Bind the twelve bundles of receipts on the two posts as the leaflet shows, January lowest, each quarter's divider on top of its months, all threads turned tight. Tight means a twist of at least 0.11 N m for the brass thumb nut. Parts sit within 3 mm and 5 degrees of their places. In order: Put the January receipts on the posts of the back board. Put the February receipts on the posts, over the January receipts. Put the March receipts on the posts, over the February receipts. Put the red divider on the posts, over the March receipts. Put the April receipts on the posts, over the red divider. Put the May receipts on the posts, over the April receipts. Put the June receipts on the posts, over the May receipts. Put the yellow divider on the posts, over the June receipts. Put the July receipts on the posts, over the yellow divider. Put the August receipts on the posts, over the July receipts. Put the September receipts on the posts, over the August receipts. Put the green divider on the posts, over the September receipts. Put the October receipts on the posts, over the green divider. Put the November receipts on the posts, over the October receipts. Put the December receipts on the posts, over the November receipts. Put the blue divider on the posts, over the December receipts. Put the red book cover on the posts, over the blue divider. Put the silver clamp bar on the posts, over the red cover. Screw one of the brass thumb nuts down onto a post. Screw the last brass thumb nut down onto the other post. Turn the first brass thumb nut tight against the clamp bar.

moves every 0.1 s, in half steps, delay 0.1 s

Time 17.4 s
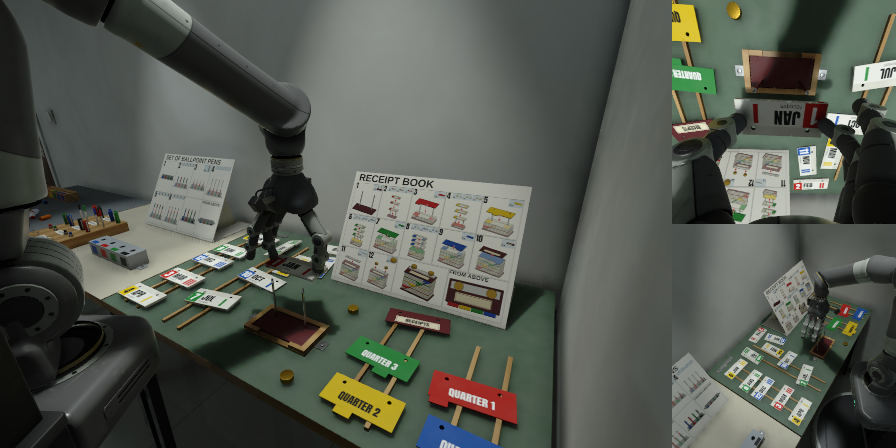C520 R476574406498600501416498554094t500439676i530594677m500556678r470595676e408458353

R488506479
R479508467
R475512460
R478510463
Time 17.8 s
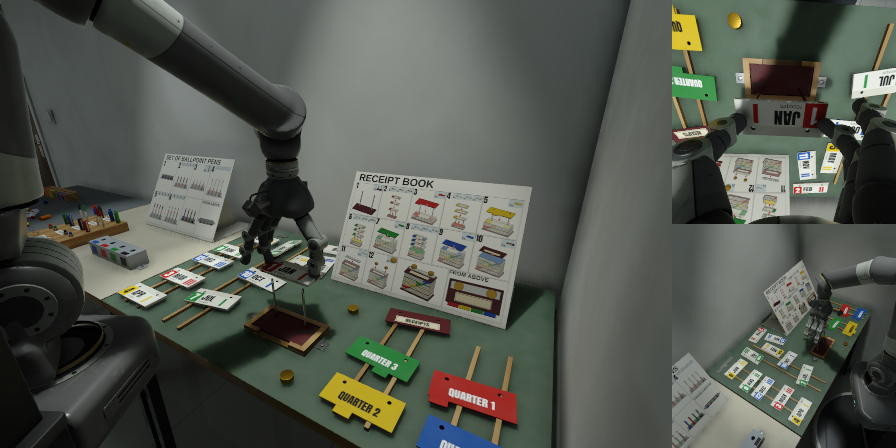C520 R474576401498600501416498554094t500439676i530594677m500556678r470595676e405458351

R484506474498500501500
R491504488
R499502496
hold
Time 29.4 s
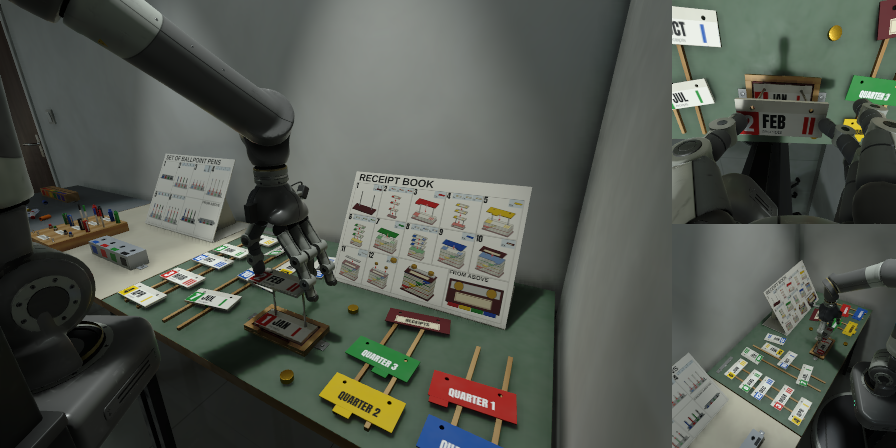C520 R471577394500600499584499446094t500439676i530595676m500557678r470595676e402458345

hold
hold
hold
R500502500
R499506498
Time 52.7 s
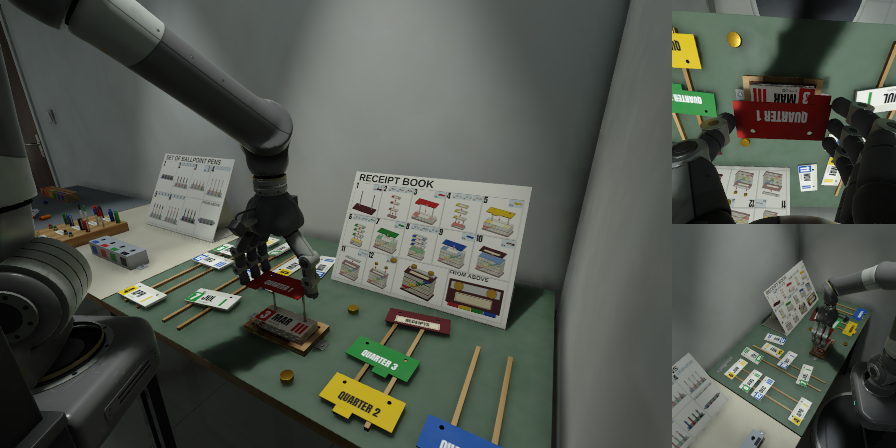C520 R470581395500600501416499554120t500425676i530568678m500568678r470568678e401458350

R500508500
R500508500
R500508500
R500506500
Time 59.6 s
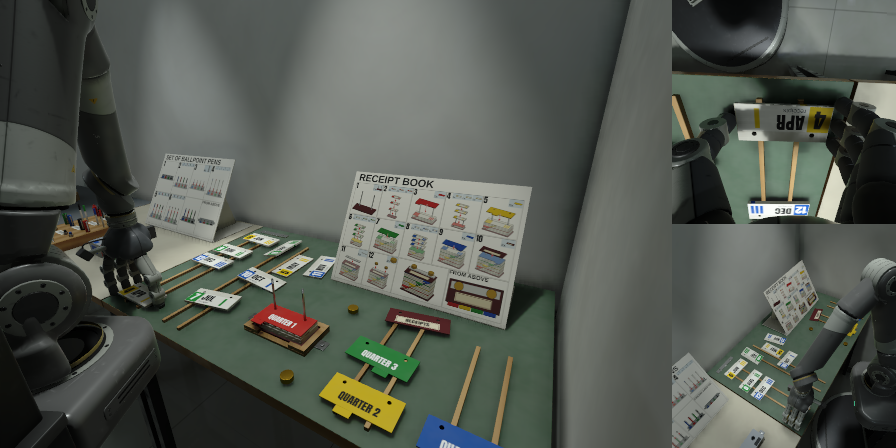C520 R376606431499600501416498555125t500425677i530573679m500573678r470573679e410463374

Rr500496500
Rt500507500r500496500
Rm500496501r500496501
Rt500508501i500496501m500495501
R500498500
R502488499
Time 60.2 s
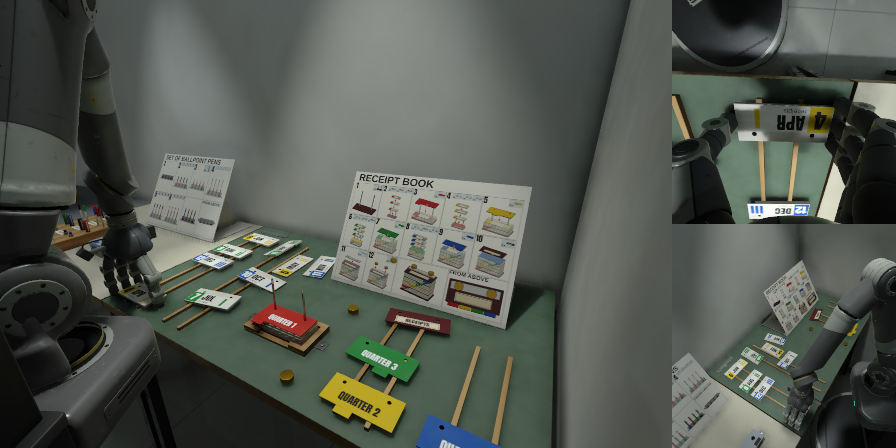C520 R376606431499600501416498555121t500427676i530571678m500571678r470572679e410463374

R508474497
R523460492
R541454485
R557460477
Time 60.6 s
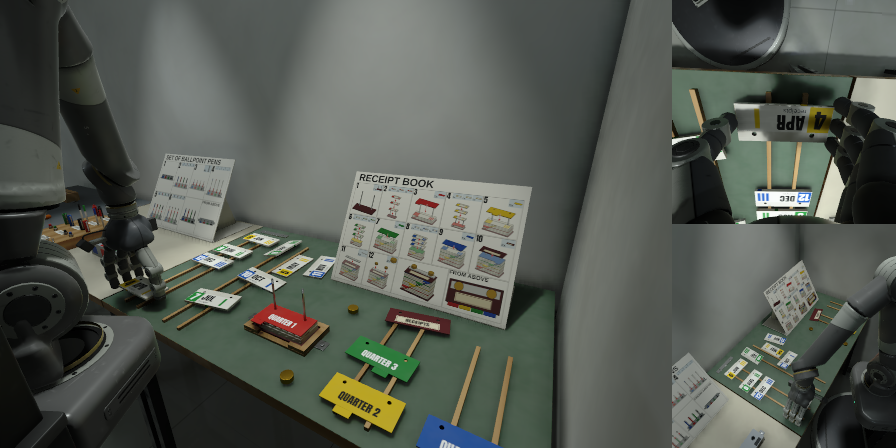C520 R380599430499600501416498554121t500427676i530571679m500571678r470571679e407460366

R567468473
R576470470e417500441
R592468466
R603468460
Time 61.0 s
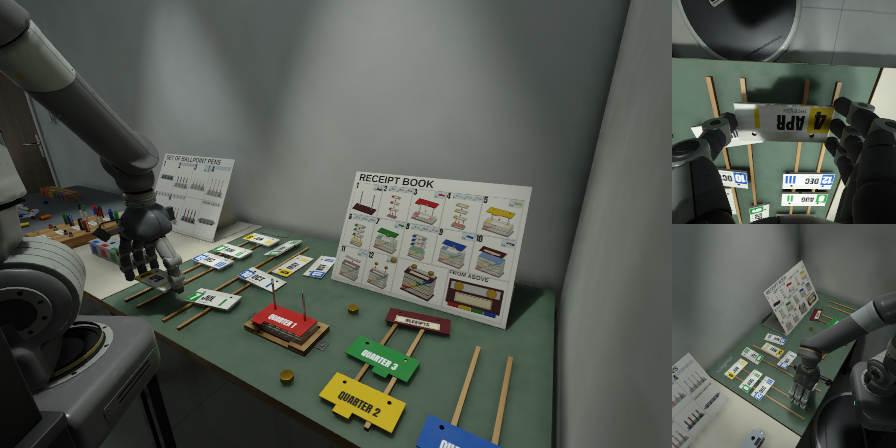C520 R396592423498600501416498555121t500427676i530571679m500571678r470571679e387458350

R608468458
R610470457
R610470457
R610470457e500500504
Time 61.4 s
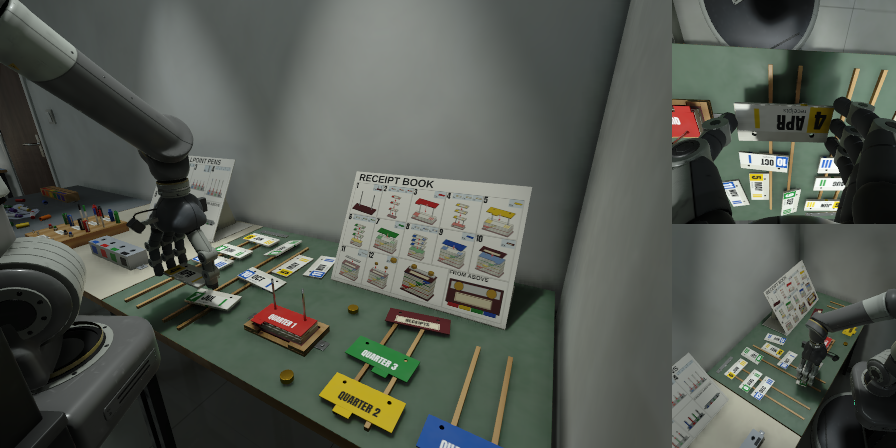C520 R420585414497600502416497554121t500427676i530571679m500571678r470571679e381459343

R610472457
R610478457
R614484456
R612490457
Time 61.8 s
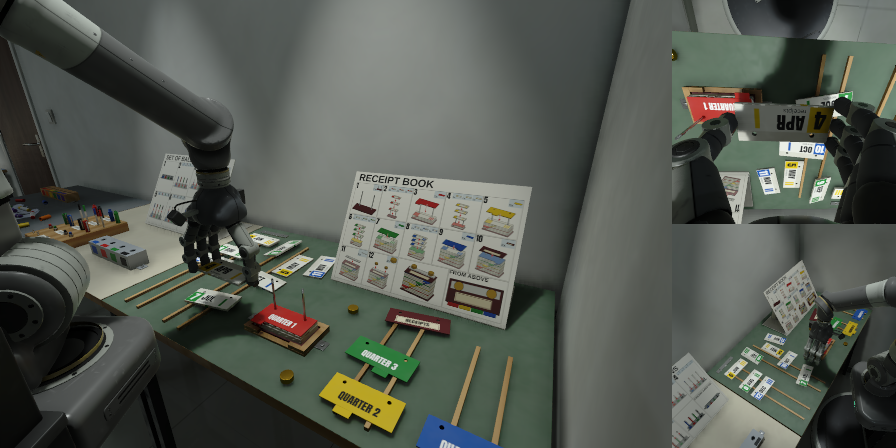C520 R444579405497600502416497554121t500427676i530571679m500571678r470571679e383459345

R606498459
R595504463
R573510471499500496500
R548512480
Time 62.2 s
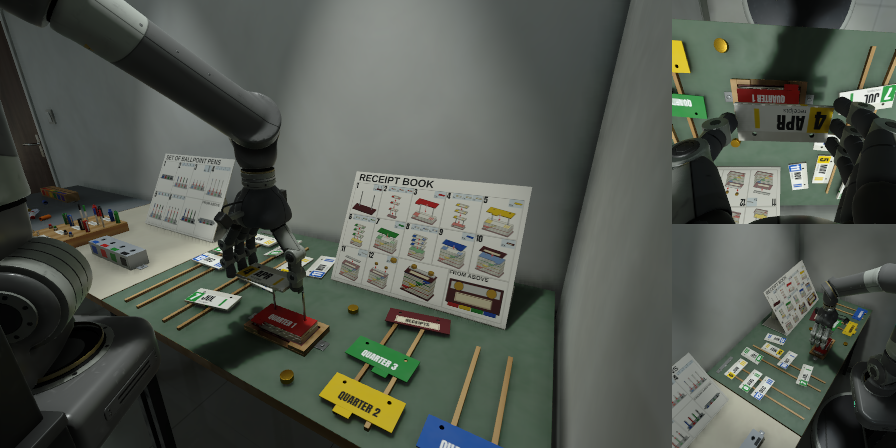C520 R466578396497600502416497555121t500427676i530571679m500571678r470571679e396458348

R524512491
R510508498
hold
hold
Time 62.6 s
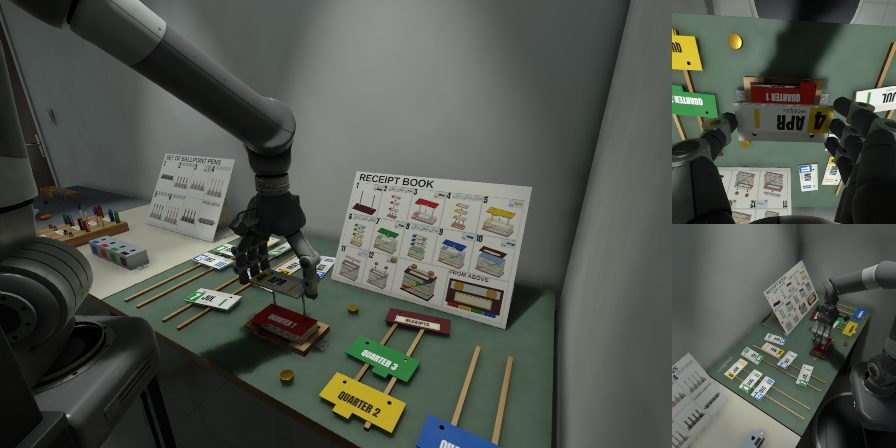C520 R471580395499600501416498555121t500427676i530571679m500571678r470571679e401458350

hold
R500502500
R499504498
R499506498
R500508500
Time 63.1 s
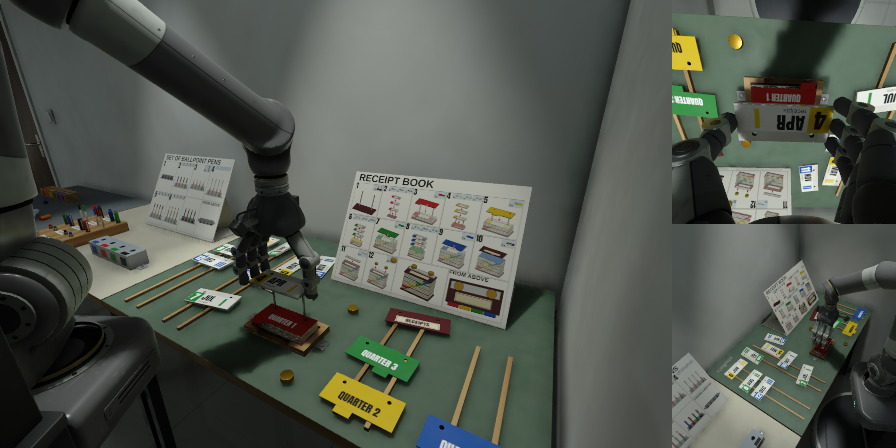C520 R471581394499600501416499555121t500427676i530571679m500571678r470571679e401458350

R500508500
R500508500
R500508500
R500506500
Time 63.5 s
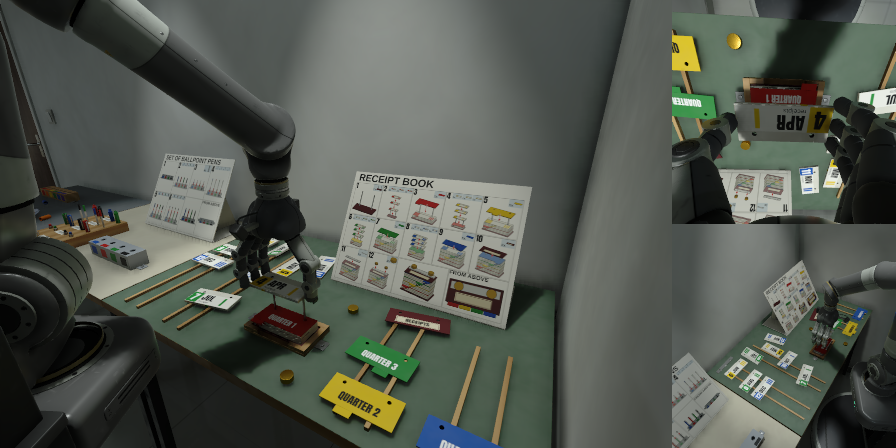C520 R471583394499600501416499555121t500427676i530571679m500571678r470571679e402458350

R500504500
hold
hold
R500514500
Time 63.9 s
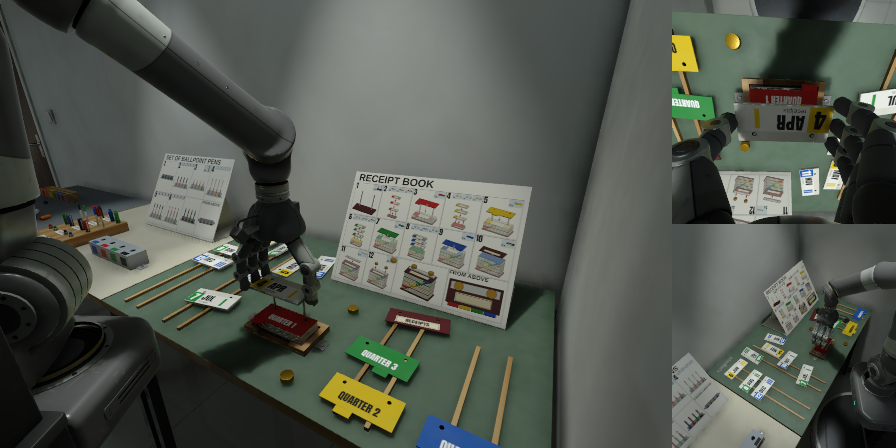C520 R471584394499600501416498555121t500427676i530571679m500571678r470571679e403458350

R500530500
R500546500
R500556500
R500554500
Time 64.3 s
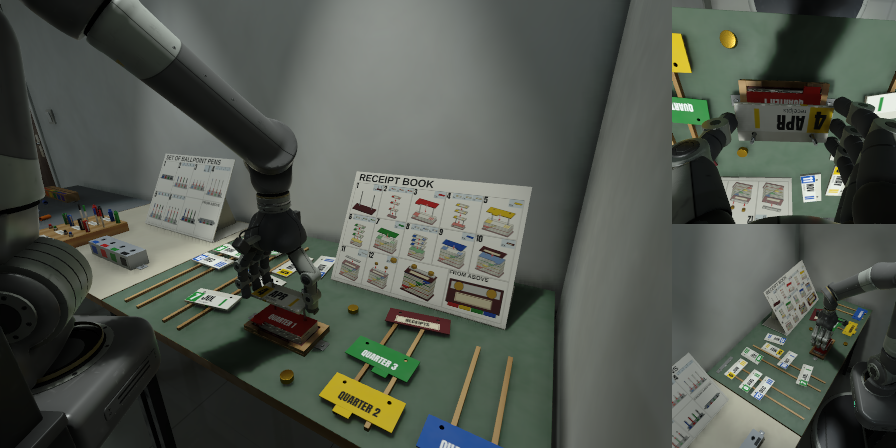C520 R471590394499600501416498555121t500427676i530571679m500571678r470571679e407459352

R500544500500498500500
R499528498
R499514498
hold
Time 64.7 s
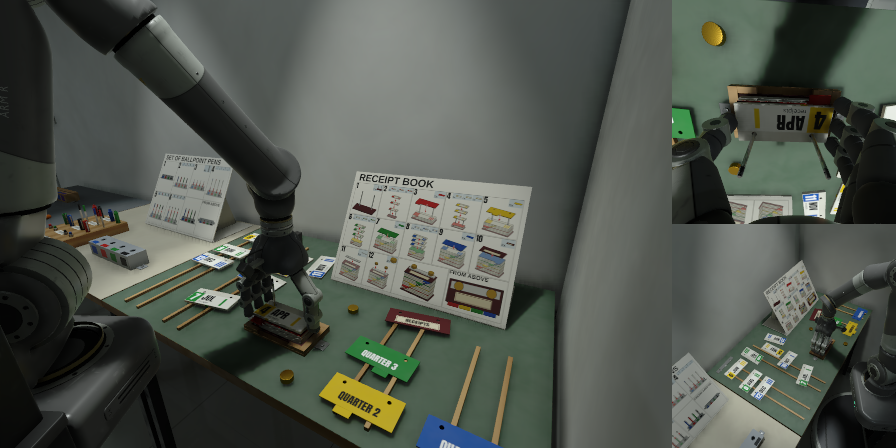C520 R471600394498600501416498554121t500427676i530571679m500571678r470571679e415460355

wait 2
Ri500497500r500497500
Rt500504502i500504500m500499501r500504499
Rt500496502i500524496m500507501r500521497
Rt500484500i500537490m500513501r500538489
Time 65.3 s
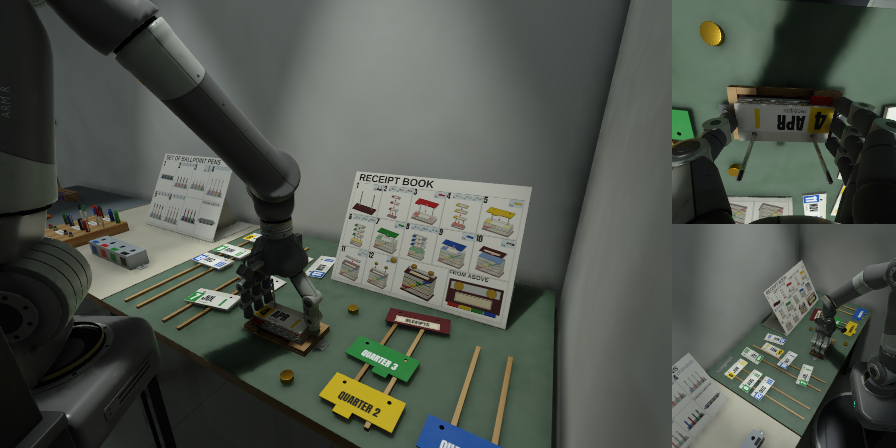C520 R471601394499600501416498554122t500427677i530573678m500573678r470574678e415460355

Rt500481499i500542483m500515500r500543483
Rt500487499m500512499r500531483
Ri500515490r500517488
Rt500497499i500509492r500507494
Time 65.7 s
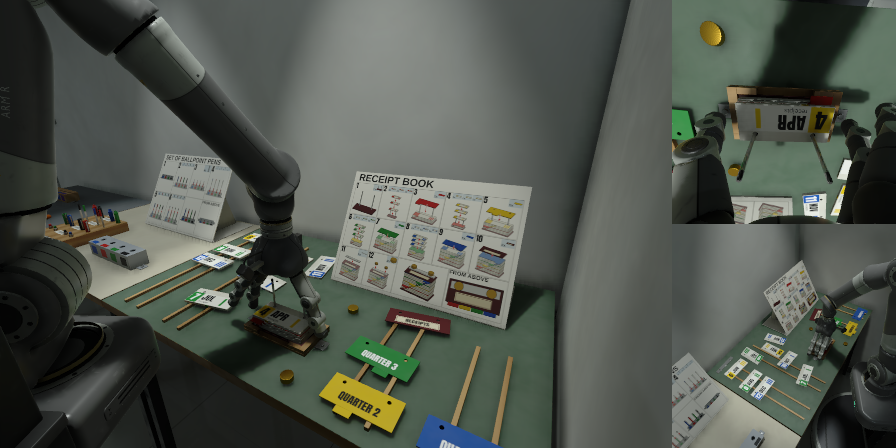C520 R471601394499600501416498554152t500410677i530617663m500589678r470620661e415460355

Ri500506495
R500498500
R500486500
R500470500t500504500m500496500
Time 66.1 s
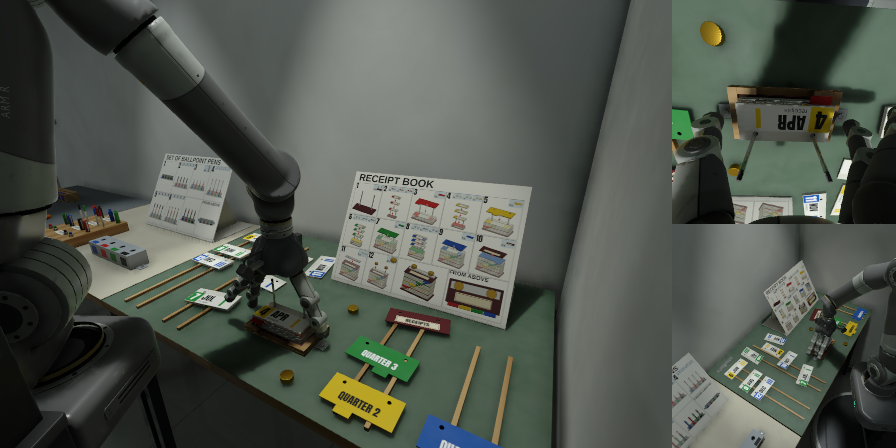C520 R471600394498600501416498554152t500408676i530625657m500591678r470624657e415460355

R500444500t500511500m500488500
R500422504500504500500t500511500m500488500
R499414520500518500500t500510499m500489499
R499422537499534503500t500508499m500489499
